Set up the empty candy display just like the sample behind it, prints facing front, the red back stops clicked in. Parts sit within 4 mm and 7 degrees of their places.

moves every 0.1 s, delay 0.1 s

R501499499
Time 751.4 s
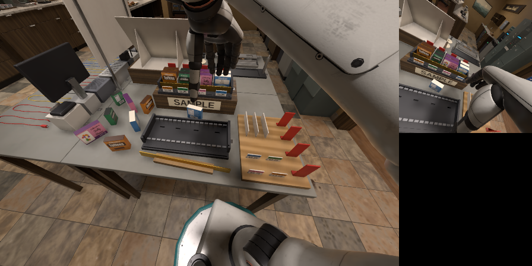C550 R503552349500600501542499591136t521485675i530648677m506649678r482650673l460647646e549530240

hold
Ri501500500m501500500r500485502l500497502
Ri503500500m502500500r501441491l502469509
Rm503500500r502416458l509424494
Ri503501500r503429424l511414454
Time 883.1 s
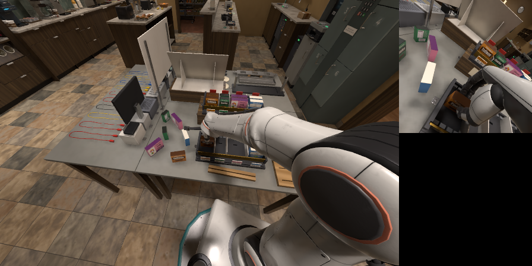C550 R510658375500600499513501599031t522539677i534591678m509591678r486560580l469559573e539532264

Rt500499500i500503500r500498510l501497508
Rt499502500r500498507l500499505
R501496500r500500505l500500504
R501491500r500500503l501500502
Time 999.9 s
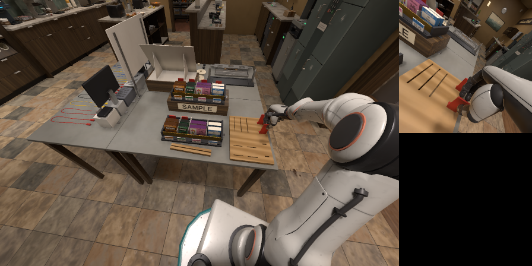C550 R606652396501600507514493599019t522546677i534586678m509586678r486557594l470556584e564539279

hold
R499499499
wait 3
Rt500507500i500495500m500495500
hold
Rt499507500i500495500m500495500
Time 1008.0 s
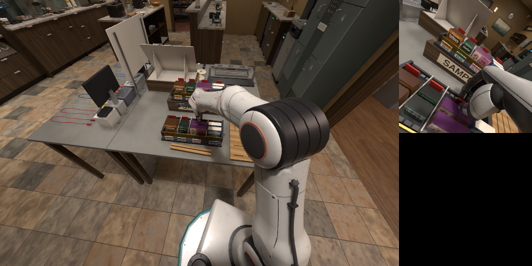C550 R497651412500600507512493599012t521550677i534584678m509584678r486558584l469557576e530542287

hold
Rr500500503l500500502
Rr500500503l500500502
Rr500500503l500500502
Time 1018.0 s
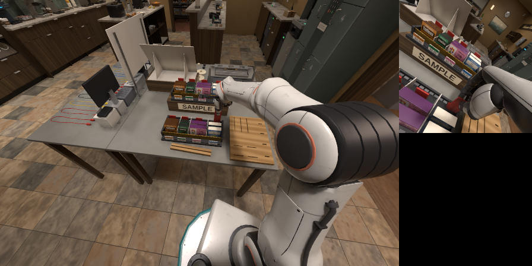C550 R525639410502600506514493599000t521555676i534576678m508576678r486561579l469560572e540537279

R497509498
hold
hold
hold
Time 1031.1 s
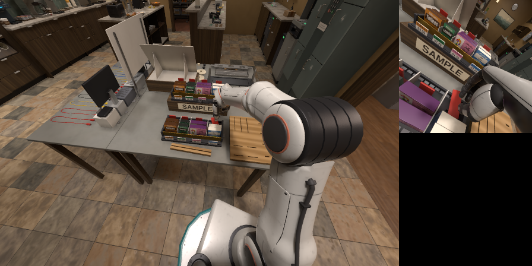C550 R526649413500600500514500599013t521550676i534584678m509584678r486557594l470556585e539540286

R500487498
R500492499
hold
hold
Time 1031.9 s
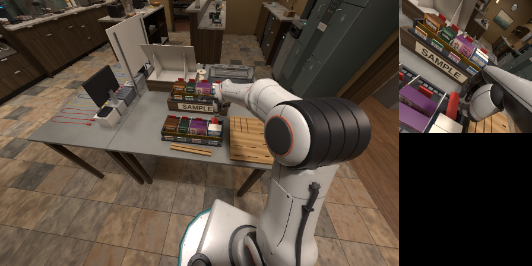C550 R526647413500600500514500599013t521550676i534584678m509584678r486557594l470556585e539540286

R501507499
R501508499
R500508499
R500508499
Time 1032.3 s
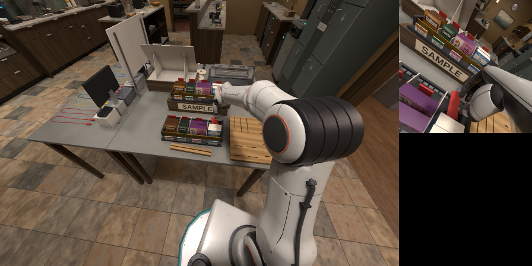C550 R526650413500600500514500599013t521550676i534584678m509584678r486557594l470556585e539541288

R500507498
R501504498
hold
hold
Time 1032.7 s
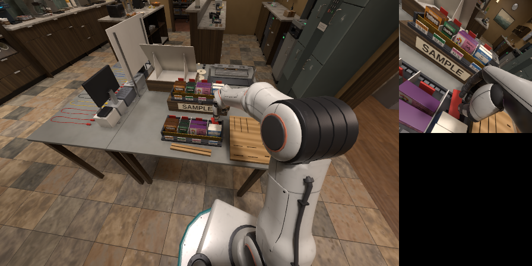C550 R526653413500600500514500599013t521550676i534584678m509584678r486557594l470556585e539541288

R500498499
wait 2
R501498504497497500500t500494500i500506500m500506500
R501497508493494501500t500488500i500511500m500511500
R500496511491492501500t501484500i500516500m500516500
R499495512491492501500t501482500i500517500m500517500
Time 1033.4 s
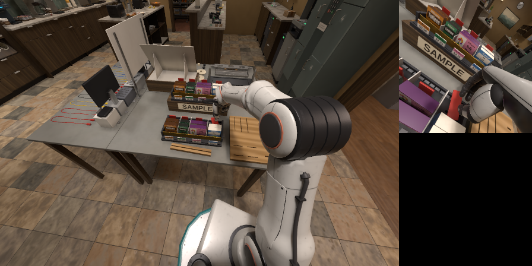C550 R526652415500600493508507599028t521542676i534591678m509591678r486557594l470556585e540544294

R499495513491492501500i500512500m500512500
R499495512490491501500t500493500
R499495512490491500500
R499496512491492500500
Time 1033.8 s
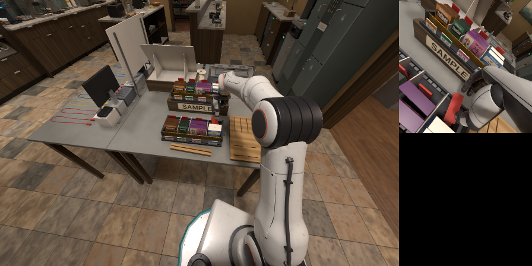C550 R525650420501598478495522597058t522527676i534606678m509606678r486557594l470556585e540553305

R499497510493493500500
R500497508494494500500
R500497504
R500498500499499500500
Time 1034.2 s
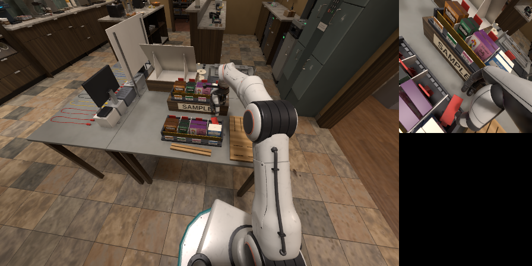C550 R525649424505595468485532594058t521526677i534606678m509606678r486557594l470556585e540561312

hold
hold
hold
R500504499
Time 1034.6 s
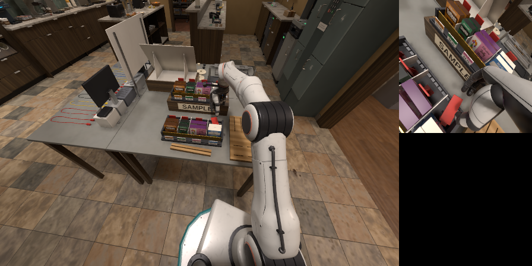C550 R525649424505594468485533593058t521526677i534606678m509606678r486557594l470556585e540562313

R500510498
R501513498500499500500
R501513497501498500500
R501512498
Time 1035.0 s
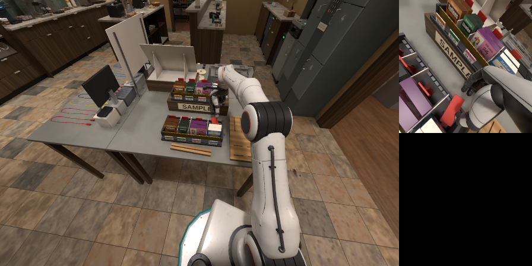C550 R525655424506595468484533593058t521526677i534606678m509606678r486557594l470556585e540562313

R500511498
R500512498500499500500
R500513497
R501512497501499500500
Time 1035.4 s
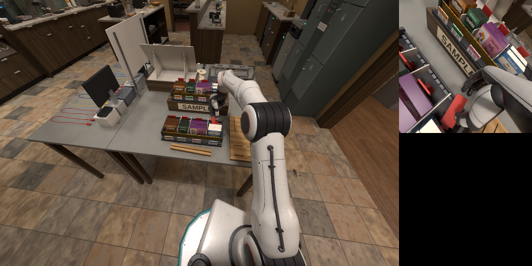C550 R525661423506595468482533593058t521526677i534606678m509606678r486557594l470556585e540563314

R501512497
R501510495
R502507492
R503502489
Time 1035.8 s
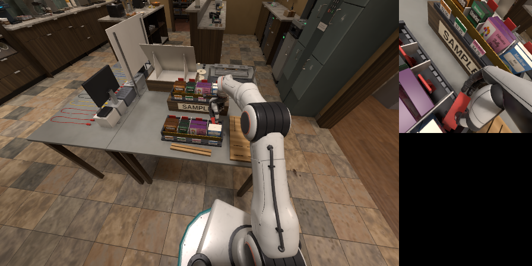C550 R525665421506595469482532593058t521526677i534606678m509606678r486557594l470556585e540563313

R503499488
R502494489
R502491493
R502492497
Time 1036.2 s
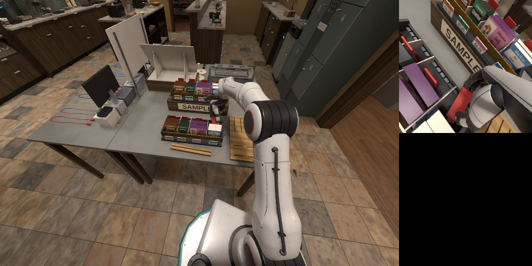C550 R526664418506595469482531593058t521526677i534606678m509606678r486557594l470556585e540559310

R501497498
hold
hold
R500497499t500503500i500498500m500497500
R501495499t500509500i500492500m500491500
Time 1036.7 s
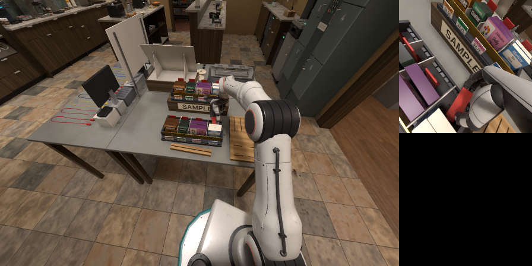C550 R526663417506595469482532593058t521527677i534606678m509606678r486557594l470556585e540558310

R501493499t500512500i500489500m500487500
R501493499t500511500i500493500m500487499
R500493498t500510500i500504500m500488500
R501492497t500510500m500495500
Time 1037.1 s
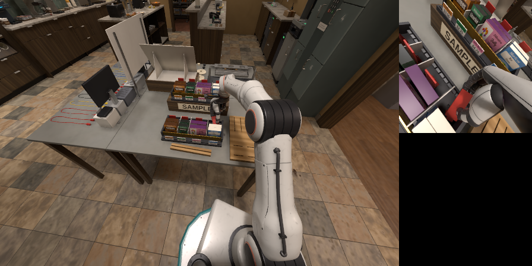C550 R526661417506595469482532593033t522540677i534599678m509590678r486557594l470556585e541558309

R501491497t500503500m500495500
R501492497t500503500
R501492496t500500499i500498500
R502492495t500505499i499495500m500497499r500500497l500500498
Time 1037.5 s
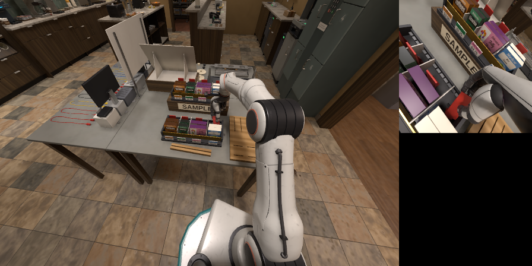C550 R527658416506595469482532593028t522546676i534603678m509585678r486557594l470556585e541556308

R502492495t500502500i500495500m501500500r499500500l500499500
R501493494i500491500
R501494494i500488500m500501500r500500501l500500501
R502493494i500488500
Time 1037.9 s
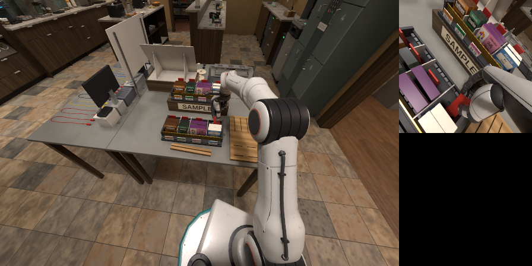C550 R527655414506595469482532593020t522548676i534593678m509585678r486557594l470555585e541554306

R502493494t500504499i500500499m499498499r500500499l501501499
R502493493t499500500i500498500m500500501r499500500l501500500
R502494492t500501500i500498500m500499500r500500499
R502494493t500505498i499493499m500497499r500500497l500500498
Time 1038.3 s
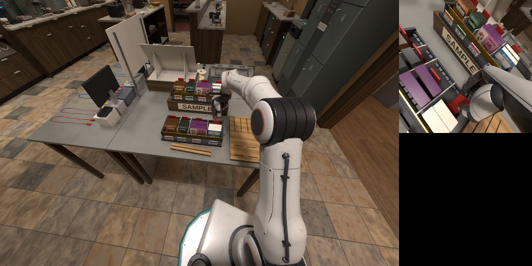C550 R528653412506595469482532593016t521549676i534588678m509585678r485557593l470556584e541552303

R502495493t500499501i500498500m500501500r501500500l500500501
R502496494i500499500r500500501l500500501
R501497496
Rt500499500
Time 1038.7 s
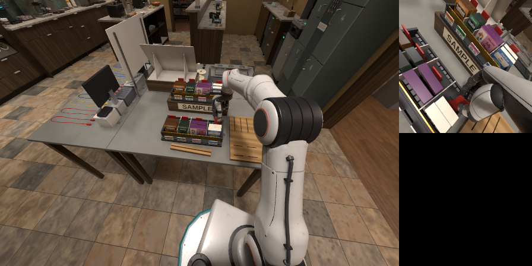C550 R528651410506595469482532593016t521548677i534585678m509585678r486557593l469555585e542550301

hold
hold
Rt500504500i500498500m500497500
Rt500505500i500496500m500495500
Rt500505500i500496500m500495500
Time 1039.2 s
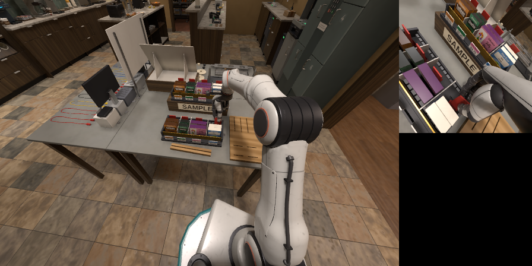C550 R528651410506595469482532593011t521551677i534583678m509583678r486557594l469556585e542550301

Rt500505500i500495500m500495500
Rt500505500i500495500m500495500
Rt500505500i500495500m500495500
Rt500501500i500499500m500498500
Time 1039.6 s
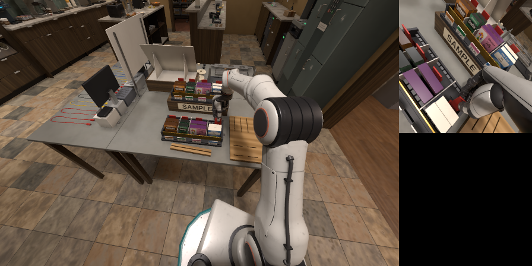C550 R528651410506595469482532593002t521554677i534579679m509577678r486557594l469556585e542550302

Rt500506497i499497498m500498498r500500499l501500499
Rt501512495i498494497m500496497r500500496l501500496
Rt502516494i498492497m500494497
Rr500500496l501501496
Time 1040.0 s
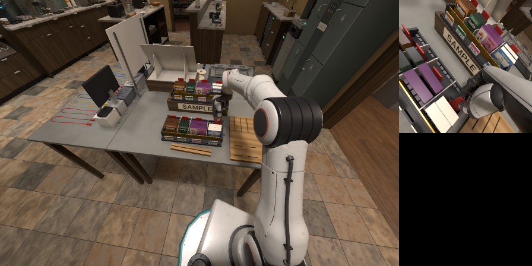C550 R528652410506595469482532593000t521556676i533578678m509577677r486557590l470556582e542550301

Rm499494497r500500496l501501496
Rr500501496
Rr500501496l500501497
Rr500501496l500501497
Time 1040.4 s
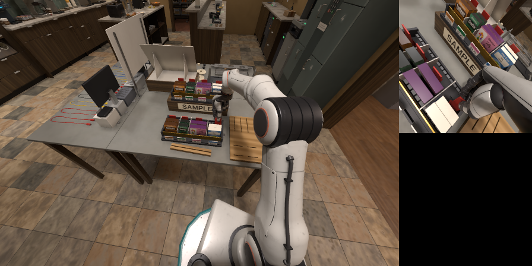C550 R528652410506595469482532593000t521556676i533578678m509577677r486557586l470557578e542550301

R501498499
R501494500502501500500r500501496l500501497
R501489502504503501500
R501481503506504501500
